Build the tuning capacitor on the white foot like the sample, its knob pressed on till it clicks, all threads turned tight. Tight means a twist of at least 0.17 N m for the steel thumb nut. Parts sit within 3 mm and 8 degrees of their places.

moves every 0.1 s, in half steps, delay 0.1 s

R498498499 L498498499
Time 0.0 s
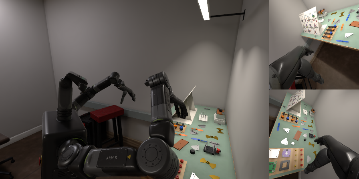C514 R543575414500600500586500551096t515488623i521606624m504606625r487607622l472604602e512569335 L485592524500600500414500449096t515512623i521394624m504394625r487393622l472396602e401581541

Rm500498500
Ri498500500m500481499r500489501l500498501
Ri496500500m500456485r500458494l502476507
Ri495500500m502445462r502437467l506446496
Rm502459456r503449447l507439468
Ri498500500m502482469r502476456l505461455
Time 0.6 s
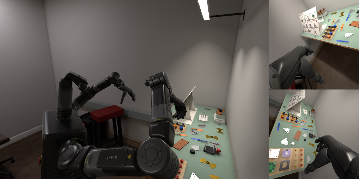C514 R543576414500600500586500551073t515488623i516605624m505548591r489543591l477550598e512569335 L485592524500600500414500449096t515512623i521394624m504394625r487393622l472396602e401581541

Rr501496479l501489465
Rm500499493l500501483
Rr500500498
R496492499r500501496l501500497 L496492499
R495482496e501494504 L497482497e507500498
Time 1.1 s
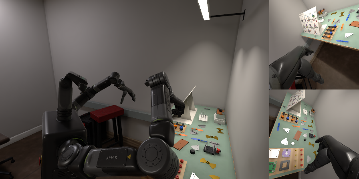C514 R543575414500600500586500551072t515488623i516605624m506544575r490539568l479539560e512569335 L485592524500600500414500449096t515512623i521394624m504394625r487393622l472396602e401581541

R495468496501500498500r500500498e500486506 L495468496501500498500e508494494
R495456496r500500499e500474506 L497456497e509482492
R494446498e496460507 L496446499e507468490
R496440499e495456511 L496440499e512464487
R498450499500500500500e495460509 L496450499e509468490
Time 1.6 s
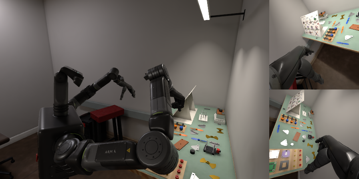C514 R542563413501600500586499551072t515488623i516605624m506543575r490540566l479539560e511562337 L484580524501600500414501449096t515512623i521394624m504394625r487393622l472396602e403576539

R500458500e496466505 L500456500e507470490
R500460500e495462503 L500460500e501466490
R498450499e493454502 L498450499e501460490
R496452499e493454502 L497452497e501460490
R498452499e493454502 L498452499e503460490
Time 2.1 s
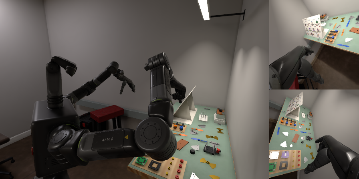C514 R542554413500600500586500551072t515488623i516605624m506543575r490540566l479539560e510552338 L484570524501600500414500449096t515512623i521394624m504394625r487393622l472396602e404567536

R500454500e495458503 L500456500e502462492
R500454500e494458505 L500454500e503464490
R498458499e497462503 L498460499e502468492
R498456499e497458503 L498456499e504464493
R498454499e498456501 L498454499e502460492
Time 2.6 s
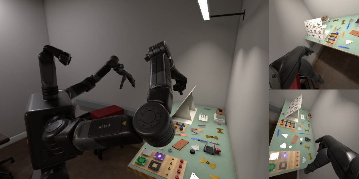C514 R542543414500600500586500551072t515488623i516605624m506543575r490540566l479539560e509542338 L485559524500600500414500449096t515512623i521394624m504394625r487393622l472396602e404559535

R498450499500500500500e497452503 L500448500e507458492
R500450500e497452503 L500450500e507460492
R500452500e499454504 L500452500e509462492
R500456500e499456504 L498456499e508466494
R498460499e499462502 L498460499e508470494
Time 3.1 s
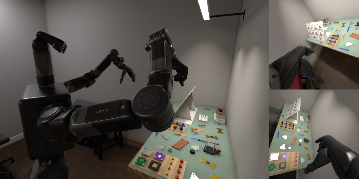C514 R543533414500600500586500551072t515488623i516605624m506543575r490540566l479539560e508531339 L485549524500600500414500449096t515512623i521394624m504394625r487393622l472396602e406549533

R498468499500500500500e500468500 L498470499e507478496
R496480499e502482501 L498482499e509492496
R498492499 Le505500497
R498498499
hold
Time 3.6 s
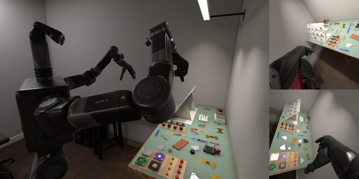C514 R543529414500600500586500551072t515488623i516605624m506543575r490540566l479539560e509526338 L485546524501600500414501449096t515512623i521394624m504394625r487393622l472396602e407547532

hold
hold
B501500500
B506503499
B514509498
L501500504499500502500 B524515496
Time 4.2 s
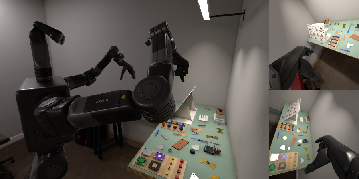C514 R543529414500600501586500551072t515488623i516605624m506543575r490540566l479539560e510526341 L486545525501600501414501449096t515512623i521394624m504394625r487393622l472396602e409547535

B534521494
L502504513 B542525493
B549530492
B553532491
B557534490
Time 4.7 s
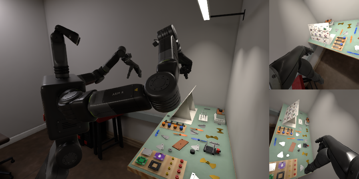C514 R556529435500600500587500549072t515488623i516605624m506543575r490540566l479539560e520526361 L502546547500600500413500451096t515512623i521394624m504394625r487393622l472396602e424547557

B559535490
B559535491
B557534491
B553532491
B548529492
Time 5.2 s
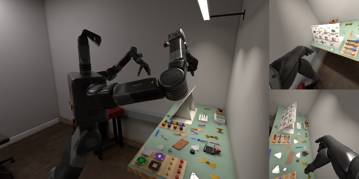C514 R575529461500600500589500546072t515488623i516605624m506543575r490540566l479539560e535526387 L524546574500600500411499454096t515512623i521394624m504394625r487393622l472396602e446547587

B541524493
B533519495
B524514496
B513509498
hold
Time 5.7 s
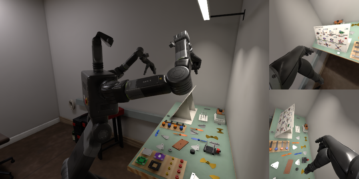C514 R584529474500600500590500544072t515488623i516605624m506543575r490540566l479539560e544526400 L536546588500600500410499456096t515512623i521394624m504394625r487393622l472396602e458547602

hold
hold
hold
hold
hold
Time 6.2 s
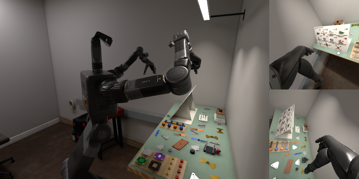C514 R584529473500600500590500544072t515488623i516605624m506543575r490540566l479539560e544526401 L535545587500600500410500456096t515512623i521394624m504394625r487393622l472396602e458547602

hold
hold
hold
hold
hold
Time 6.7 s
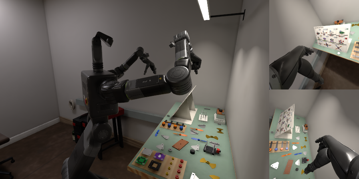C514 R583529473500600500590500544072t515488623i516605624m506543575r490540566l479539560e544526401 L535545587500600500410500456096t515512623i521394624m504394625r487393622l472396602e458547602

hold
L498500499
L497502497498502499500
L498506493498506499500
L499510489496508501500e507518496
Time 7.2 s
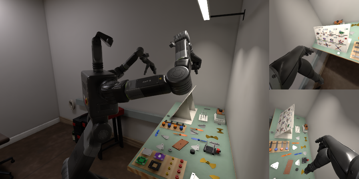C514 R584529473500600500590500544072t515488623i516605624m506543575r490540566l479539560e544526401 L535546587500600499409499458096t515512623i521394624m504394625r487393622l472396602e458548602

L499516483494512500500e510526495
L500520479492514500500e510536493
L500526479490518499500e506540493
L498528477488520499500e507544492
L495536476485522500500e505554489
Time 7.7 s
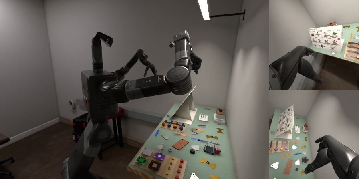C514 R584529473500600500590500544072t515488623i516605624m506543575r490540566l479539560e544526401 L536552582499600492405497469096t515512623i521394624m504394625r487393622l472396602e459556601

L493538475484524497500e504562487
L490542476482526497500e501570484
L488544476481526494500e497574482
L483548478479524492500e492580479
L479550486478524491500e487586473
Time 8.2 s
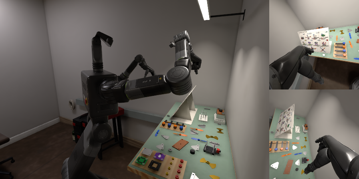C514 R584529473500600500590500544072t515488623i516605624m506543575r490540566l479539560e544526401 L534562576500598478401497489096t515512623i521394624m504394625r487393622l472396602e459572597

L474552490476522489500e480588469
L468556497477520487500e473590465
L462560501477516485500e466592461
L456564508475512485500e458592457
L447570516475508485500e450592450
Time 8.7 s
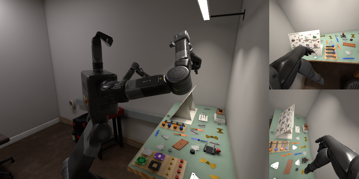C514 R584529473500600500590500544072t515488623i516605624m506543575r490540566l479539560e544526401 L525577575507590457401509504096t515512623i521394624m504394625r487393622l472396602e452594588

L439574522478504483500e441588445
L431578528480500484500e432584441
L422582532482496482500e424578438
L410584536486490485500e417572434
L398586537489486486500e410564430
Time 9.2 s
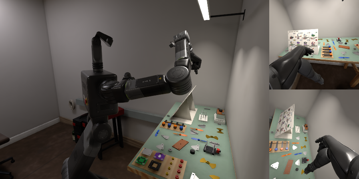C514 R584529473500600500590500544072t515488623i516605624m506543575r490540566l479539560e544526401 L511594581519582445403523500096t515512623i521394624m504394625r487393622l472396602e435614574

L387588538493482490500e403554426
L377586537498480493500e399542425
L367582534501476496500e397532424
L356576529506474500500e394522421
L347570524509474505500
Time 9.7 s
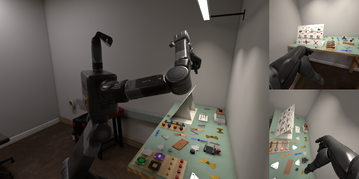C514 R584529473500600500590500544072t515488623i516605624m506543575r490540566l479539560e544526401 L482615590534579449406529482096t515512623i521394624m504394625r487393622l472396602e411624555

L342560521512476508500
L339550516513476512500
L339538509516476515500
L341526504520478518500e404470428
L346514501521482521500e409464434
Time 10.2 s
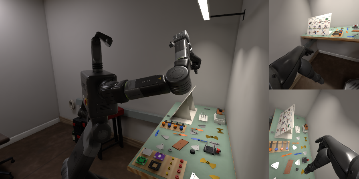C514 R583529473500600500590500544072t515488623i516605624m506543575r490540566l479539560e544526401 L444626594535587466409524466096t515512623i521394624m504394625r487393622l472396602e387622537

L349504498521484523500e414458438
L358494494520486525500e425456443
L367486491520488525500e433454445
L380478490517490526500e441454452
L393474490518492524500e448454456
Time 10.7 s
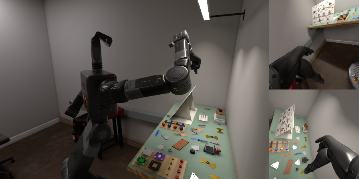C514 R583529473500600500590500544072t515488623i516605624m506543575r490540566l479539560e544526401 L407625593519597487410512458096t515512623i521394624m504394625r487393622l472396602e370611523

L405470489516494523500e455456462
L420470489515496521500e462458466
L432470491511496520500e468464474
L446474493510498517500e475468478
L460478495507498512500e482476484
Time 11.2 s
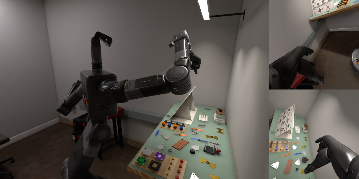C514 R583529473500600500590500544072t515488623i516605624m506543575r490540566l479539560e544526401 L389619592504600498410503456096t515512623i521394624m504394625r487393622l472396602e361602516

L472482496505500510500e487482488
L484490497e492488491
hold
L500498500
hold
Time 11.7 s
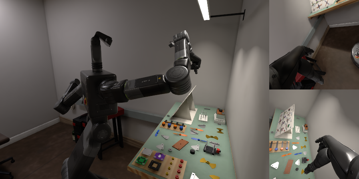C514 R583529473500600500590500544072t515488623i516605624m506543575r490540566l479539560e544526401 L385616591500600500410500456096t515512623i521394624m504394625r487393622l472396602e359599514

hold
hold
hold
L503498503
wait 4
R501500502
R498504506503498503500
R496508513507498506500
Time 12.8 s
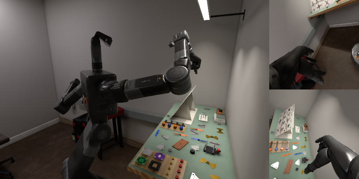C514 R582529473499600501590500545072t515488623i516605624m506543575r490540566l479539560e544526401 L385616591500600500410500456096t515512623i521394624m504394625r487393622l472396602e359599514

R492514519509496511500e499504496
R486518527514494517500e498502493
R480520532517494520500e496502491
R474522538522494525500e498508491
R469524543527494531500e498508491
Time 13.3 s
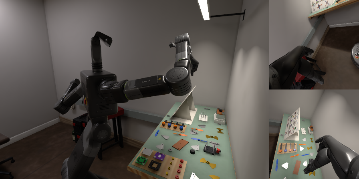C514 R578533480486598512587506548072t515488623i516605624m506543575r490540566l479539560e544527400 L385616591500600500410500456096t515512623i521394624m504394625r487393622l472396602e359599514

R464522546531496536500e498512487
R456518550535498544500e496512484
R451510553538502549500e496512484
R445500555541506558500e496512484
R443486554543512567500e495512482
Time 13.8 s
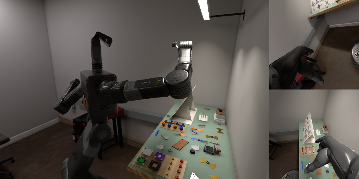C514 R564535494450576542581525553072t515488623i516605624m506543575r490540566l479539560e543530396 L385616591500600500410500456096t515512623i521394624m504394625r487393622l472396602e359599514

R443472552544516577500e495514482
R448460549543522588500e493510481
R457448546542526600500e493510481
R470436539539530609500e493510481
R489430532536532619500e493512481
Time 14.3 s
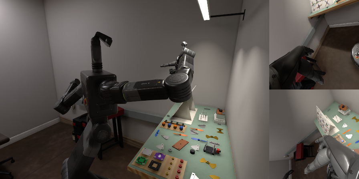C514 R552523505428514568562558553072t515488623i516605624m506543575r490540566l479539560e542532393 L385616591500600500410500456096t515512623i521394624m504394625r487393622l472396602e359599514

R510434522530532625500e493514481
R533442516527530631500e493514481
R554454507523530636500e491508481
R575474499521532642500e490512478
R588496492518530645500e490514478
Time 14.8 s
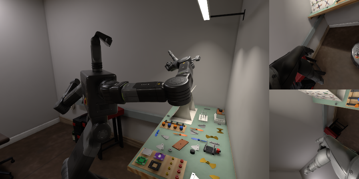C514 R565507508488437577489578562072t515488623i516605624m506543575r490540566l479539560e540535388 L385616591500600500410500456096t515512623i521394624m504394625r487393622l472396602e359599514

R598520485517530649500e490514478
R601546482515528648500e490508483
R599572475514530646500
R587594471513530643500
R572612467514530639500
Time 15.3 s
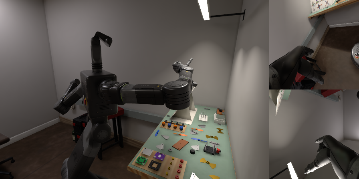C514 R588520503566461564443527577072t515488623i516605624m506543575r490540566l479539560e537538384 L385616591500600500410500456096t515512623i521394624m504394625r487393622l472396602e359599514

R559630461512532637500
R544646455510536632500
R531654444505538624500
R517666434503542620500e484512477
R504670422499546612500e483518474
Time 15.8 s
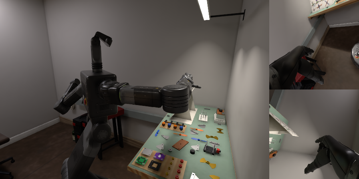C514 R599558490581543539473469591072t515488623i516605624m506543575r490540566l479539560e534540379 L385616591500600500410500456096t515512623i521394624m504394625r487393622l472396602e359599514

R488672413492548606500e481520474
R473662407490548597500e477510472
R461652405489546588500
R452628413488542576500
R450608423487536567500
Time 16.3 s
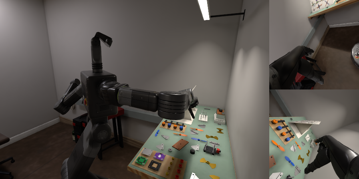C514 R590598467535593511533477592072t515488623i516605624m506543575r490540566l479539560e529544373 L385616591500600500410500456096t515512623i521394624m504394625r487393622l472396602e359600515

R452586436490530557500
R459566448491524545500
R465548463492520533500
R476530476494512521500e492498493
R487514488497506512500e494494498
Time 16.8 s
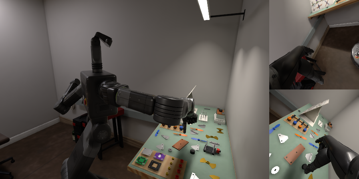C514 R578613455502600501555498584072t515488623i516605624m506543575r490540566l479539560e526546370 L385616591500600500410500456096t515512623i521394624m504394625r487393622l472396602e359599515

hold
hold
R503498503500500500500
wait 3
R503498505
hold
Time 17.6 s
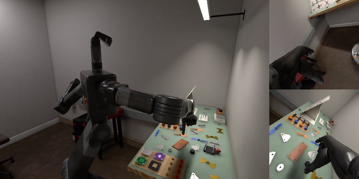C514 R578614454500600500555500583072t515488623i516605624m506543575r490540566l479539560e526545370 L385616591500600500410500456096t515512623i521394624m504394625r487393622l472396602e359599514

hold
hold
R487516517500484500500t500503501i500498501
R467536534498464499500t500508501i500492501
R445558561498436499500t500511501i500488501
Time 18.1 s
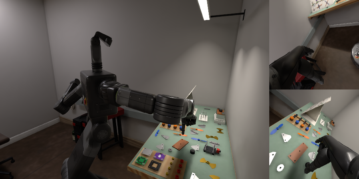C514 R575616457500600500547500588067t515491624i516602625m506543575r490540566l479539560e528546371 L385616591500600500410500456096t515512623i521394624m504394625r487393622l472396602e359599514

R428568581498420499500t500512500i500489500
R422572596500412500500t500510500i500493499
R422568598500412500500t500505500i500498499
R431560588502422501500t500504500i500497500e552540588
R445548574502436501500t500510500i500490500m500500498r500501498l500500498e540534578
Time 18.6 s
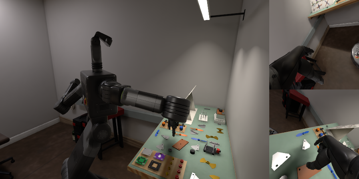C514 R558632477500600499482501598047t515504624i516590625m506543575r490540566l479539560e541553389 L385616591500600500410500456096t515512623i521394624m504394625r487393622l472396602e359599514

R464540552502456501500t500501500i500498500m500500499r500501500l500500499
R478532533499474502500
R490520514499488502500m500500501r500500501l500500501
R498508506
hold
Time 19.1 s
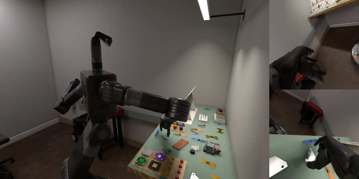C514 R552639485499600500461500592045t515506624i516587625m506543574r490541566l479539559e545558398 L385616591500600500410500456096t515512623i521394624m504394625r487393622l472396602e359599514

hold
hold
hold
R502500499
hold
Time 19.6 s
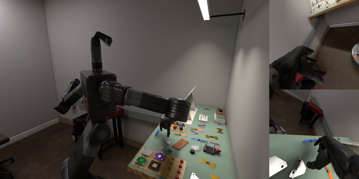C514 R552639485500600500461500592045t515506624i516587625m506543574r490541566l479539560e545558398 L385616591500600500410500456096t515512623i521394624m504394625r487393622l472396602e359599514

hold
hold
R498486479501492498500
R496476455501486498500
R499480431500492500500
R502498421499502502500
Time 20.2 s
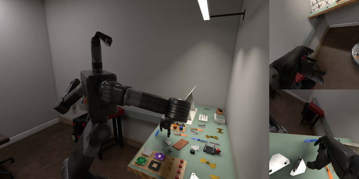C514 R552636480501600500456500590045t515506624i516587625m506544574r490541566l479539560e542557391 L385616591500600500410500456096t515512623i521394624m504394625r487393622l472396602e359599514

R503514432499510502500
R501520452500512500500e478496462
R500516479
hold
hold
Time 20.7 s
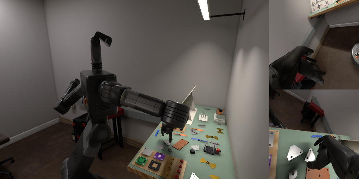C514 R552639468500600500462500592045t515506624i516587625m506544574r490541566l479539560e537556384 L385616591500600500410500456096t515512623i521394624m504394625r487393622l472396602e359599514

hold
hold
hold
R502512501
R502524501
R502534501
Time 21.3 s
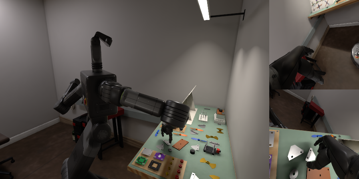C514 R552640468500600500462500592045t515506624i516587625m506544574r490541566l479539560e537557384 L385616591500600500410500456096t515512623i521394624m504394625r487393622l472396602e359599514

R502532501
R500524500
R501514502
R501506502
hold
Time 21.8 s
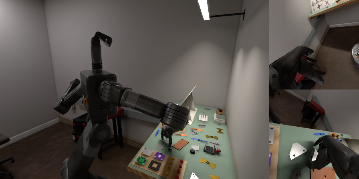C514 R552646468500600500462500592045t515506624i516587625m506544574r490541566l479539560e538560386 L385616591500600500410500456096t515512623i521394624m504394625r487393622l472396602e359599514

R502500501
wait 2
Rt500505500i500494500
hold
Rt500505500
Rt500504500i500495500
Rt500501500i500498500
Rt500505500i500494500m500500498r500500498l500500499
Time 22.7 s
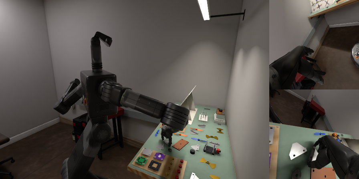C514 R552646468500600500462500592038t515510624i515582625m506544574r490541566l479539559e538560385 L385616591500600500410500456096t515512623i521394624m504394625r487393622l472396602e359599514

R502498501i500494500m500500497r500500497l501500497
R502496501t500506500i500493500
R502484501m500500497r500500497l501500497
R502468499m501500497r500500497l500500498
R509450478500492500500m501500497l500501498
R517442440499480502500m500500497r500501498
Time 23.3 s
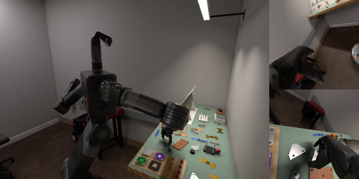C514 R552641466500600500460500592037t515510624i515581625m507544569r490540561l479539555e537558383 L385616591500600500410500456096t515512623i521394624m504394625r487393622l472396602e359599514

R527434406499466502500e470472454
R534430383499456502500e469468456
R538426376500450500500t501507500m500500499r500501499l500501499
R541426374499452502500
R540428385499462502500
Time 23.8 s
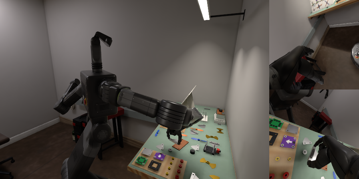C514 R559625440500600501432500574037t515510625i515581625m506544567r490542560l479541554e529552373 L385616591500600500410500456096t515512623i521394624m504394625r487393622l472396602e359599514

R537440402498474501500
R531452423498486499500
R524466445
R516478467
R510490486
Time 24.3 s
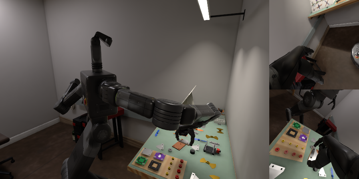C514 R566614423500600501424500565037t515510625i515581625m506544566r490542559l479541554e526549369 L385616591500600500410500456096t515512623i521394624m504394625r487393622l472396602e359599514

hold
hold
hold
hold
Rt499506500
R499500504
